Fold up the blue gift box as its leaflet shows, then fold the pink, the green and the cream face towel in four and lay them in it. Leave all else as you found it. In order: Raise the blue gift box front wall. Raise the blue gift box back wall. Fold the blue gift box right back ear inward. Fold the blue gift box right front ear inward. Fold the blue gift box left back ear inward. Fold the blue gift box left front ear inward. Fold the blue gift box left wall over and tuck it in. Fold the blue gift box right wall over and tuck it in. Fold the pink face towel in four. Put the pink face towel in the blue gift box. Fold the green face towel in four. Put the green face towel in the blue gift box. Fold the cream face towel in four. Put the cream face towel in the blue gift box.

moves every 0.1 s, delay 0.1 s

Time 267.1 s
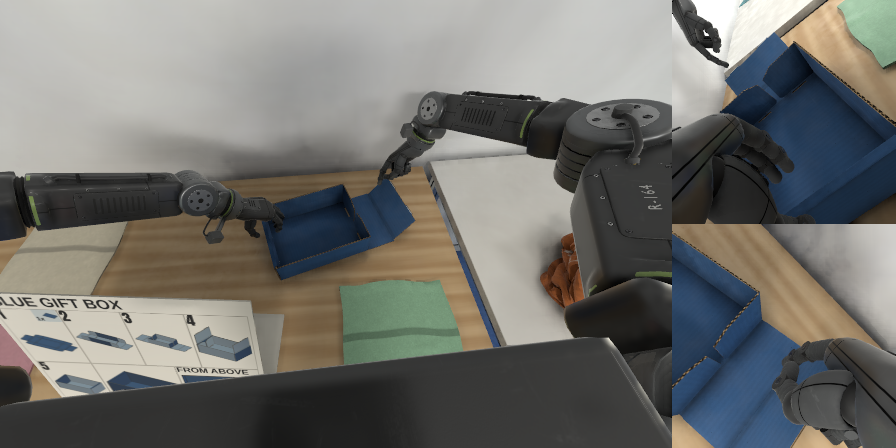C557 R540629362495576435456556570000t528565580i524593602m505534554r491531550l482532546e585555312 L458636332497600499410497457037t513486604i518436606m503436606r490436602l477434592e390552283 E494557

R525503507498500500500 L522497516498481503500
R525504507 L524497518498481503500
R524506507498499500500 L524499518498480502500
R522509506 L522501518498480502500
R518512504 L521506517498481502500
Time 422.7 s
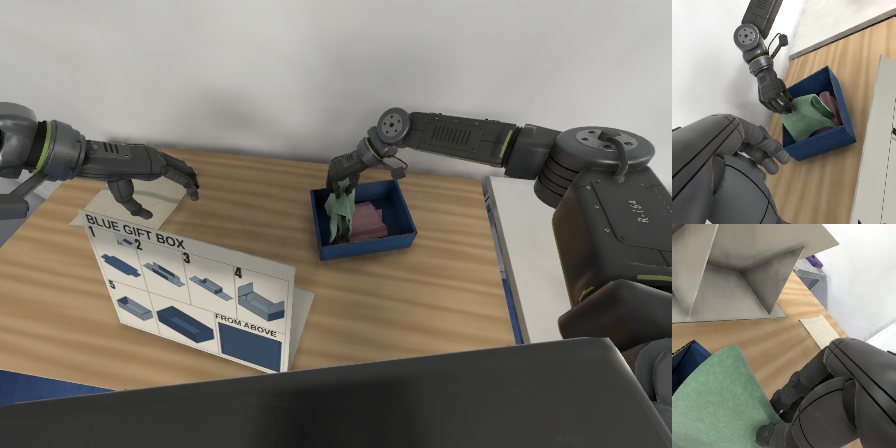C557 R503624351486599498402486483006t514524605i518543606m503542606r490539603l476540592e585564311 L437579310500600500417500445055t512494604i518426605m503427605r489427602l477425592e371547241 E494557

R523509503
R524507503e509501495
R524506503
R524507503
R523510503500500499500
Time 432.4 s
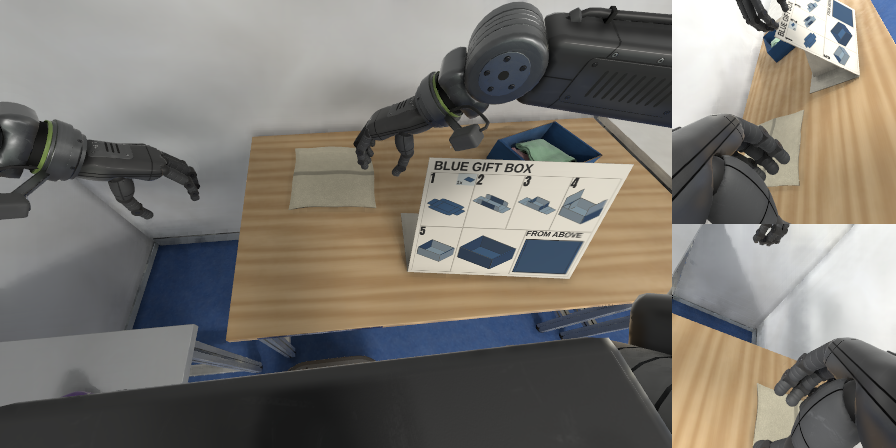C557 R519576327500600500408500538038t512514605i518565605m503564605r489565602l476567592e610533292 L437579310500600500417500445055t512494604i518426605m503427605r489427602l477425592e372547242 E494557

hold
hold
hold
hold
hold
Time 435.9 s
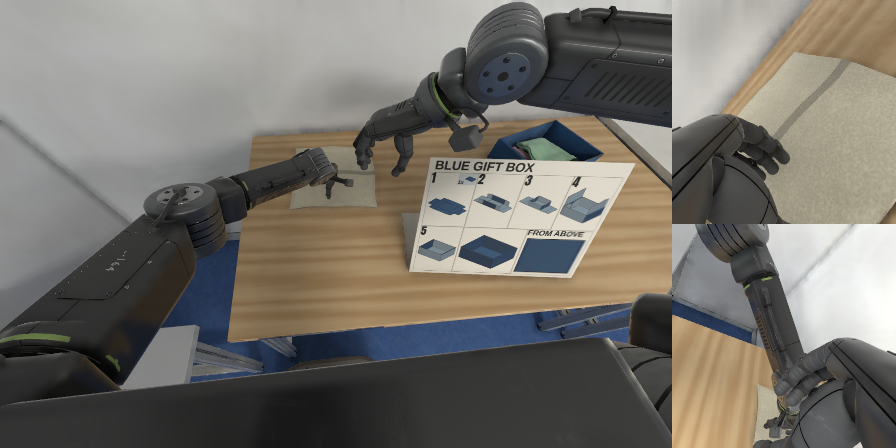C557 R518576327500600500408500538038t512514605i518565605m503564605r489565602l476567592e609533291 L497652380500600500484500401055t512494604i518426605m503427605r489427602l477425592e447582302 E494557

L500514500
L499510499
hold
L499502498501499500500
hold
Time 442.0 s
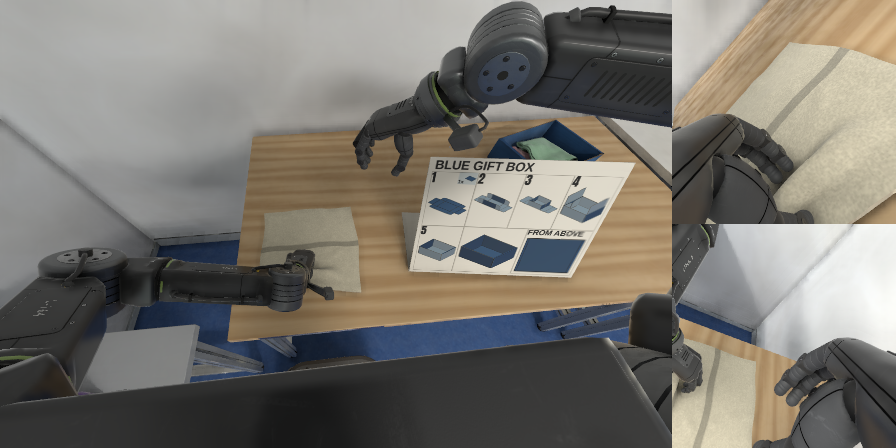C557 R518577327500600500408500539040t512513605i518565605m503565605r489566602l476568592e609534292 L482658313500600501493501400034t513482604i518435605m503437605r489442602l477440592e407593283 E494557

R497538503500508500500 L495483502t500504500i500499500m500497500r500493500l500492500
R497542503500509500500l500501500 L493482504500499500500t500509500i500493500m500491500r500487500l500487500
R496546504501510500500l500501500 L490482506t500511500i500492500m500490500r500487500
R495549504501511500500l500501500 L486485508500498500500m500492500r500491500
R494550505501512500500l500501500e490520514 L483487510i500497500l500499500
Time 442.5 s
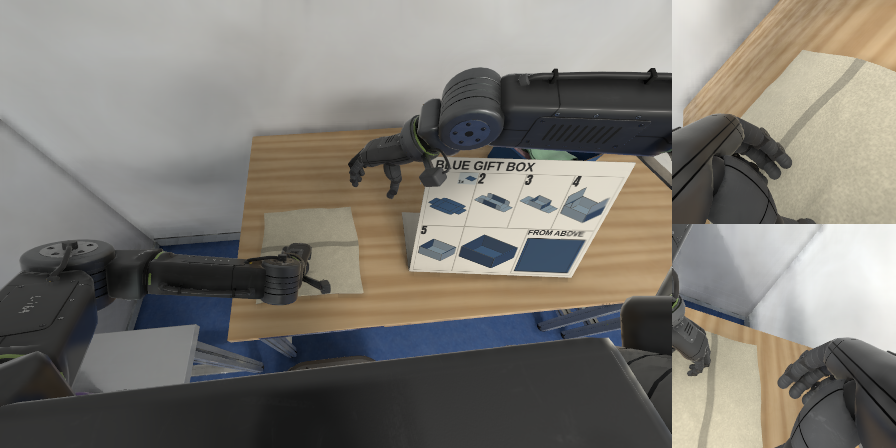C557 R517593329500600499413500549055t512506605i518573605m503573605r489574602l477574592e608539294 L480651315500600501493501400047t513490604i518430605m503431605r489431602l477428592e404589284 E494557

R494549505500514500500l500501500e487522515 L480489512
R493546505501516500500e487524515 L479491512500499500500l500499500
R493543504501518500500 L478493513
R492539504501519500500 L478495513500499500500
R491536504501520500500 L478497513l500499500
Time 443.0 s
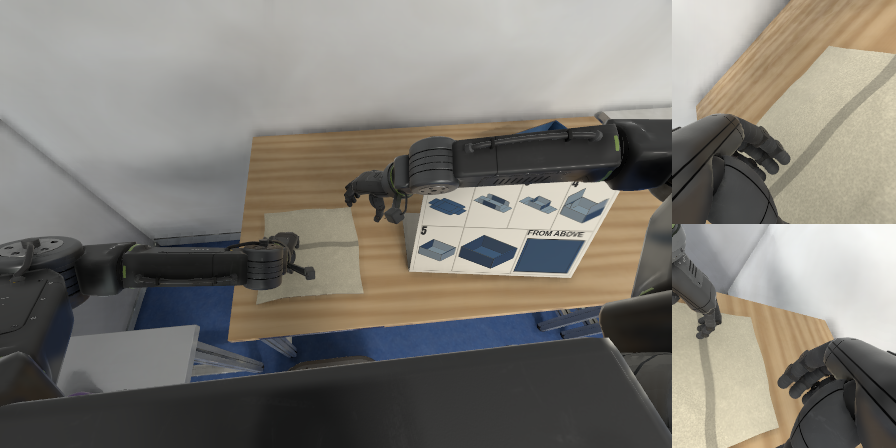C557 R515614331500600499425501566055t512506605i518573605m503573605r489574602l477575592e603549300 L472647320500600501495501400055t513495604i518427605m503427605r489427602l477426592e398583282 E494557

R490534505501520500500 L478499513500499500500
R490533505501520500500 L478500513
R490533505501519501500e479527511 L479500512
R492535504501519500500 L480501512e491491496
R493536503501518500500 L481502511
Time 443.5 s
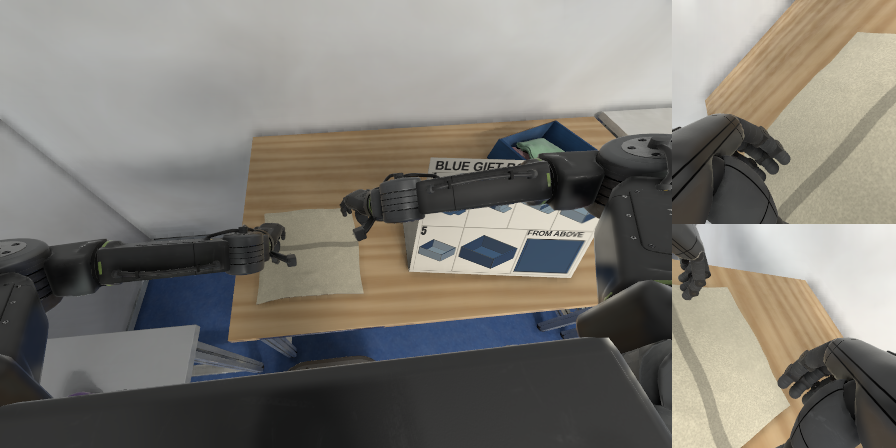C557 R511630334500600500447500585055t512506605i518573605m503573605r489574602l477575592e595562305 L463646326500600501496501400055t513495604i518427605m503427605r489427602l477425592e393580278 E494557

R494536503500517500500 L483504511
R495537503501515500500 L486506509
R496536502501514500500 L490510507
R497533501501512500500 L494512504
R498522500
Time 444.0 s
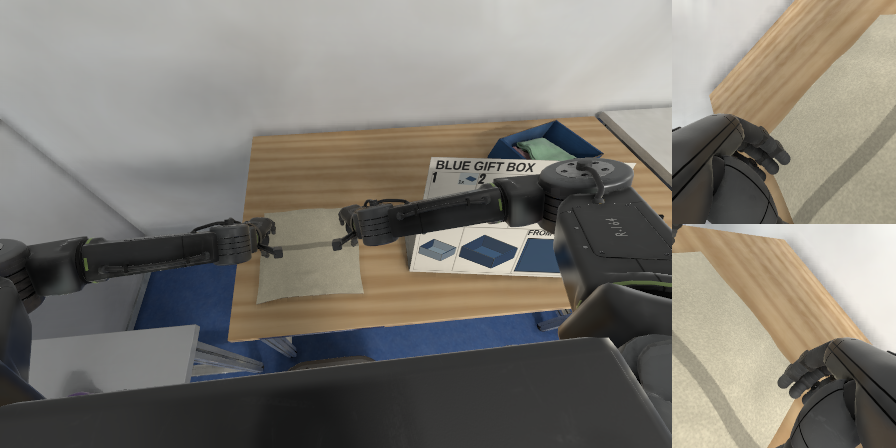C557 R508645336500600500470500595055t512506605i518573605m503573605r489574602l477575592e587574307 L456648331500600501496501400055t513495604i518427605m503427605r489427602l477425592e390577277 E494557

L500504500
hold
hold
hold
R501505497 L500505497
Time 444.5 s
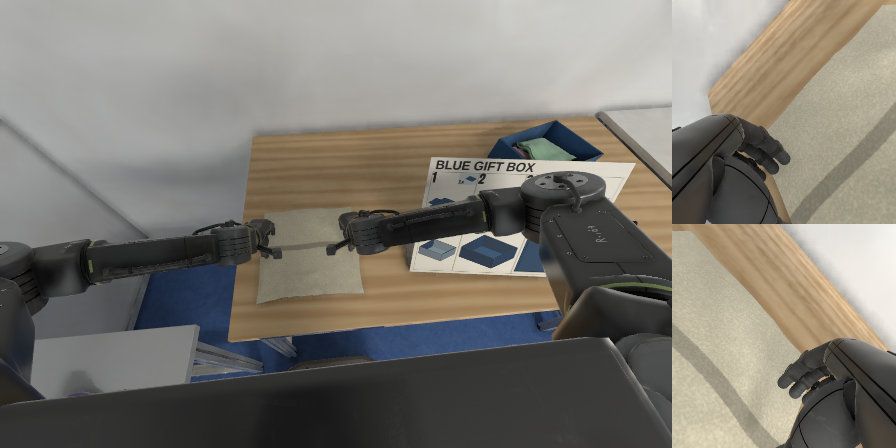C557 R508651336500600500476500597055t512506605i518573605m503573605r489574602l477575592e584579307 L455651331500600501496501400055t513495604i518427605m503427605r489427602l477425592e391578277 E494557

R502510495 L500510495
R502514495e498506498 L501514495
R502514497e497505499 L501514497
R501512498e496504500 L501512499
R500509498 L500509499
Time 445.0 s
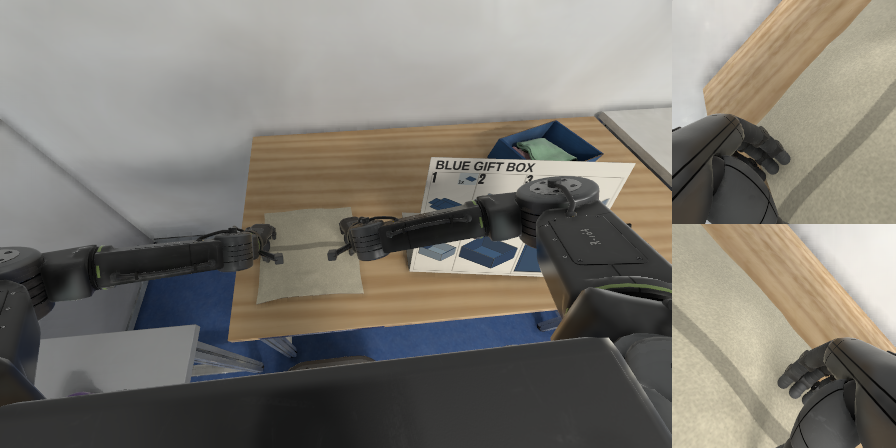C557 R508656335500600500476500597055t512506605i518573605m503573605r489574602l477575592e584581306 L455656330500600501496501400055t513495604i518427605m503427605r489427602l477425592e392581276 E494557

R500506499 L500506499
R500504499 L500504499
L500503499
hold
R500501500500501500500
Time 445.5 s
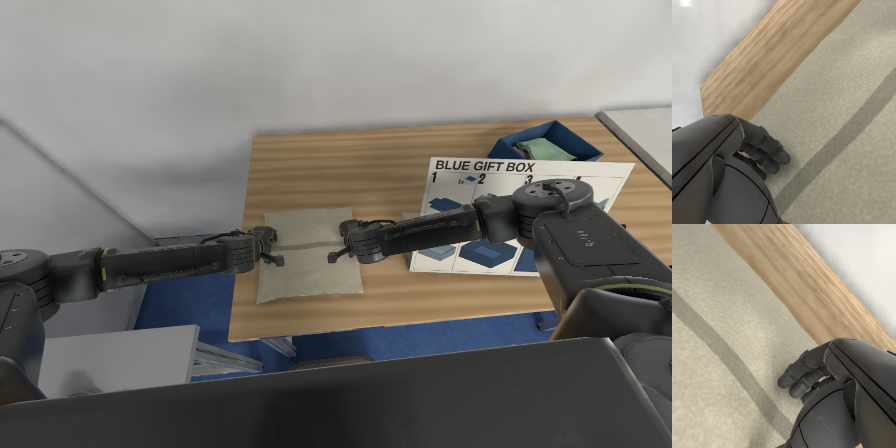C557 R508658335500600501476499597055t512506605i518573605m503574605r489574602l477575592e583582306 L455658331500600501496501400055t513495604i518427605m503427605r489427602l477425592e392582276 E494557

Rt501500500 Lt500499501
hold
R501501499t501500500
Rt501505500i500495500m500495500r500495500l500496500 Lt500495500i500506500m500505500r500505500l500504500
Lt500496500
Rt500505500i500495500m500495500r500495500l500496500 Ll499504500
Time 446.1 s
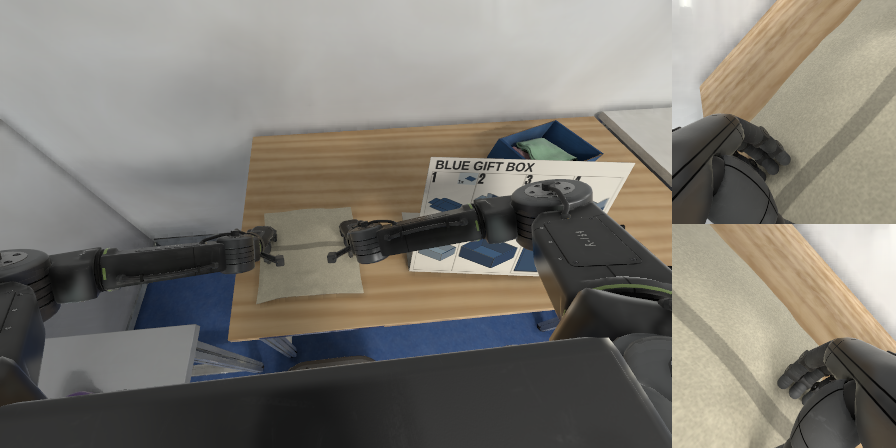C557 R508658335500600501477499597052t512507604i518571605m503572605r489571602l477572592e583582306 L455658331500600501496501400052t513494605i518429605m503429605r489429603l478428592e392582276 E494557

Rt500505500i500495500m500495500r500495500l500496500 Lt500496500i500505500m500505500r500505500l499504500
Ri500495500m500495500r500495500l500496500 Li500505500m500505500r500505500l500504500
Rt500504500i500495500m500495500r500495500l500496500 Lt500496500i500505500r500505500l500504500
Rt500504500i500495500m500495500r500495500l500496500 Lt500495500i500505500m500505500r500506500l500504500
Rt500504500i500495500m500495500r500494500l500496500 Li500505500m500505500r500506500l500504500
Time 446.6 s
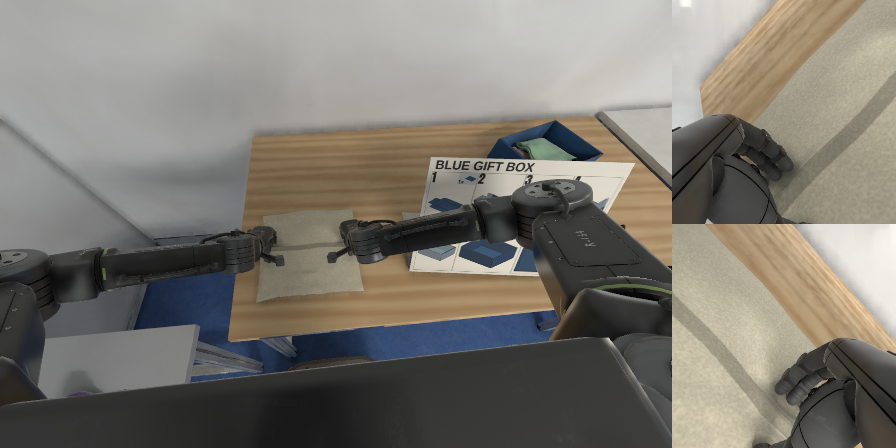C557 R508658335500600501477499597041t512512604i518565605m503565605r489564602l477566592e583582306 L455658331500600501496501400043t513491605i518436605m503435605r489437603l477434592e392582276 E494557

Rt500505500i500495500m500495500r500495500l500496500 Lt500495500i500505500r500506500l500504500
Ri500495500m500495500r500494500l500496500 Lt500495500i500505500m500504500r500506500l500504500
Rt500505500i500495500m500495500r500494500l500496500 Lt500494500i500505500m500504500r500506500l500504500
Rt500505500i500495500m500496500r500494500l500496500 Li500505500m500504501r500506500l500505500
Rt500505500i500495500m500496500r500494500l500495500 Lt500494500i500505500m500504501r500506500l500505500
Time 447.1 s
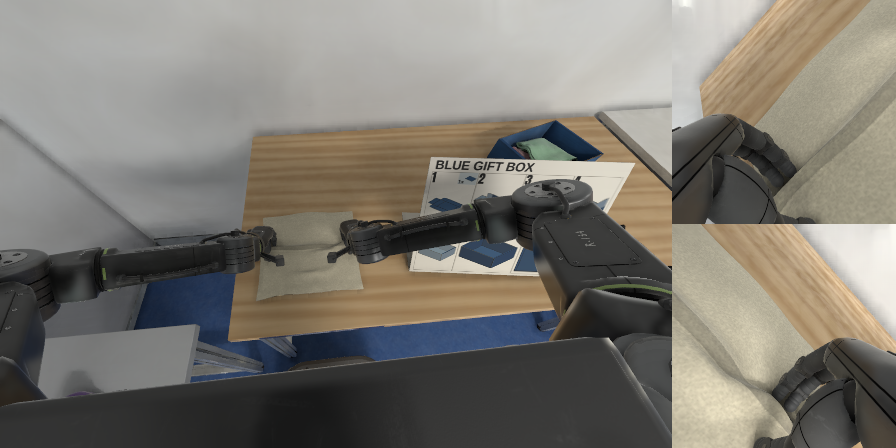C557 R508658335500600501477499597031t512516605i518559605m503558605r489556602l477561592e583582306 L455658331500600501496501400033t512487605i518442605m504441605r489445603l477439592e392582276 E494557

Rt500505500i500495500m500496500r500494500l500495500 Lt500494500i500506500m500504500r500506500l500505500
Rt500506500i500494500m500496500r500494500l500495500 Lt500494500i500506500m500505500r500506499l500505500
Rt500506500i500494500m500496501r500494500l500495500 Lt500493500i500506500m500505500r500506499l500505500
Rt500506500i500494500m500496501r500494499l500494500 Lt500493500i499507500m500505500r500506500l500505500
Rt500506499i499494499m500495500r500494499l500494500 Lt500493500i499507500m500505500r500505500l500506500
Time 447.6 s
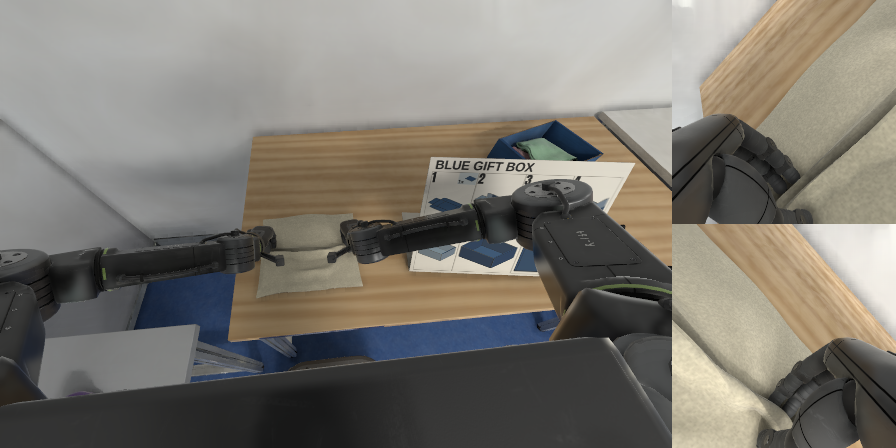C557 R508658335500600501477499597017t512523605i518551606m503552605r489547603l477553592e583582306 L455658331500600501496501400019t512480605i518449606m504448605r489455602l477448592e392582276 E494557

Rt500507500i499493500m500494500r500494500l500494500 Lt501493499i500507499m500505500r500505500l500506500
Rt500507500i500494500m500494500r500495500l500494500 Lt501493500i500508499m500505500r500505500l500506500
Ri500493499m500495500r500496500l500494500 Lt501493500i500508498m500505500l500506500
Rt501509499i500491497m500494499l500494500 Lt500493500m500505500l500506500
Rt501504499m500493499 Lt500497499m500506500
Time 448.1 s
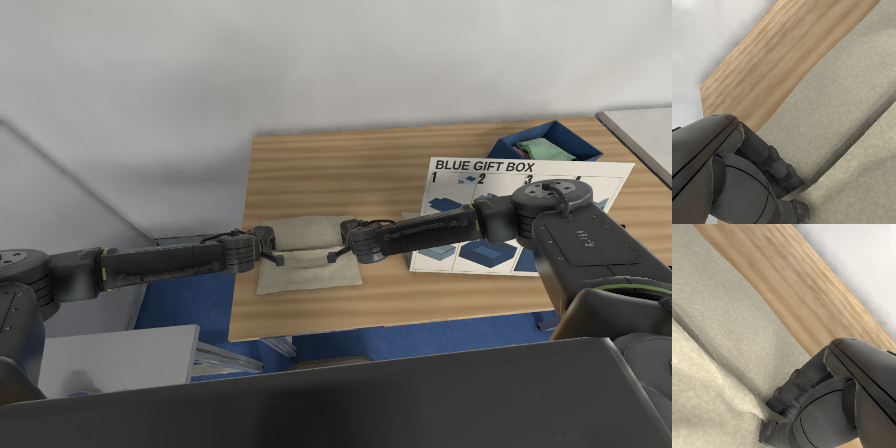C557 R508658335500600501477499597007t512526606i518545606m503546606r489540603l476543592e583582306 L455658331500600501496501400007t512475606i518456606m504455606r489461603l476457592e392582277 E494557

Ri499497499 Li499503499m500506499
Rt501511498i499496499m500498499 Lt501492498m500502499
R501502499t501516496i499494498m500498498 Lt501486497i499505498m500502498
R501502499500500500500t502520494i499492497 Lt502482496i499508497m500503498
Rm501496498 Lt502482495
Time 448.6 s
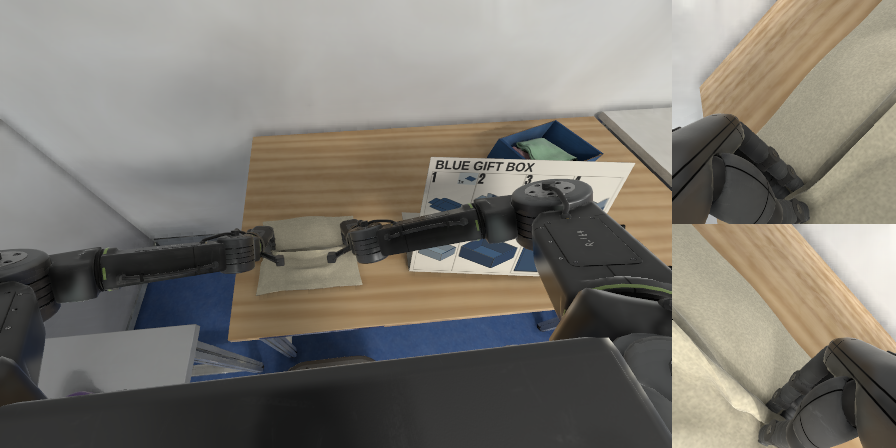C557 R508658335500600501476499597005t512526606i518544606m503544606r489539602l476540592e583582306 L455658331500600501496501400005t512474605i518457606m503456606r489462603l477460592e392582277 E494557

hold
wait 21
R501499500 L499499500
R501496500 L499496500
R501493501500500501500 L499493500
R501489500t501517495 L500489500500500499500
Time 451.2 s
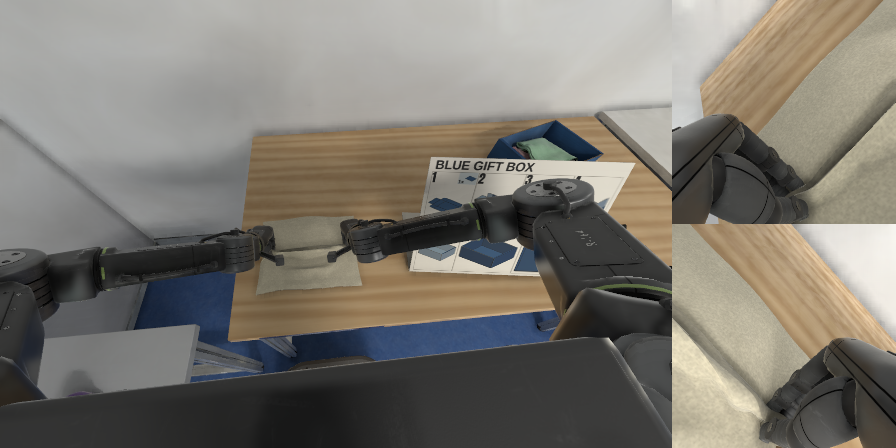C557 R508657335500600500476500597004t513528606i517544606m504544606r489539602l476540592e583582306 L455657331500600501496501400004t512473605i518457606m503456606r489462603l477460592e392582276 E494557

R501485500 L500485500
R501483500499500501500 L500483500500500498500e496489502
R500482501499500502500 L500482501500500498500
R500481503499500503500 L499481502500500498500
R500480504500500503500 L499480503500500497500
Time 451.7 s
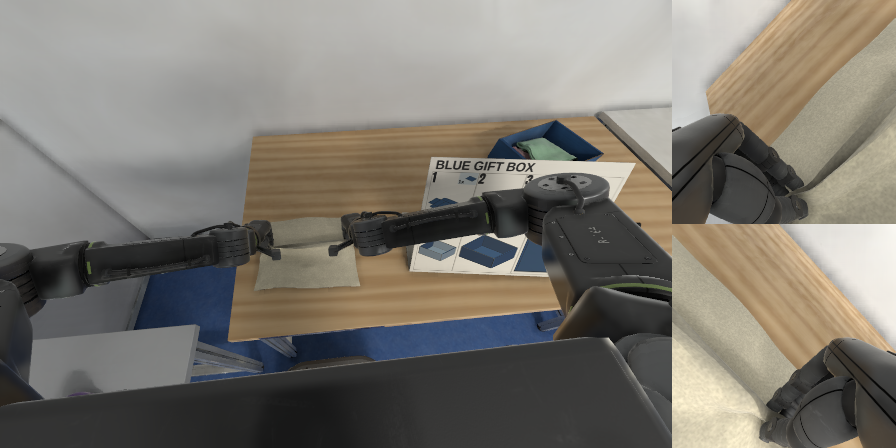C557 R508651335498600500476500597004t513528606i517545606m504544606r489539602l476540592e585579306 L455651331503600501496501400003t512472605i518456606m503456606r489462603l477460592e390578276 E494557

R501479504500500503500e506487502 L499479505500500497500
R501478505500500503500 L499478505500500497500
R500478507500500504500 L499478506500500497500
R500479509499500504500 L499479508501500497500
R500479510499500504500 L499479509501500496500
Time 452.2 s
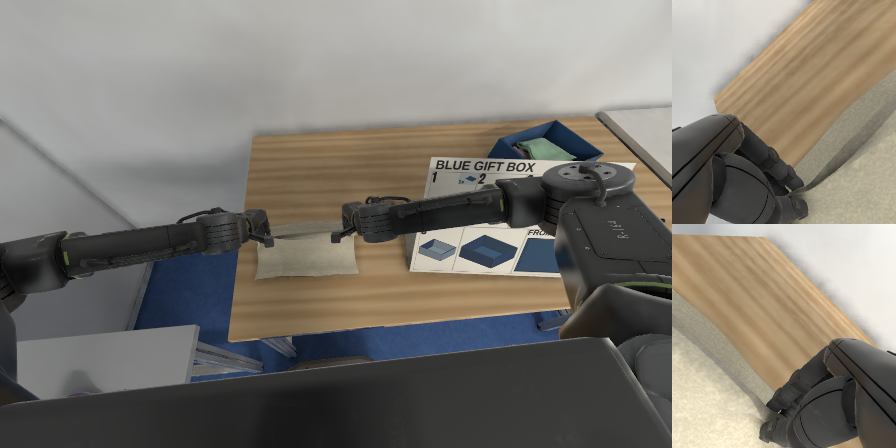C557 R508642338493600500476499597004t513528606i517545606m504544606r489539602l476540592e588574307 L455642333507600501496501400003t512472605i518456606m503456606r489462603l477460592e388574275 E494557

R500480511 L499480510501500496500
R499481512500500503500 L498481510500500496500
R499482512500500503500 L499482511500500497500
R500483512500500504500 L499482511500500497500
R500484510e502489502 L499483510
